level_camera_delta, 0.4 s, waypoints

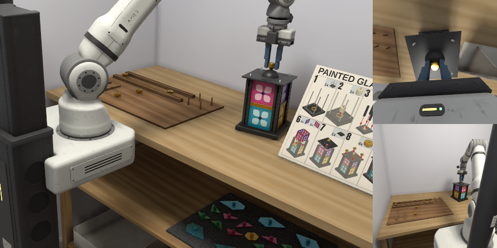R 303 397 1466, 0 100 -1, 88 0 -48, 23. Base. Camera 626, 2 39 92, 100 -6 0

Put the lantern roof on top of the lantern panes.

R500503501500500500488 B500500500
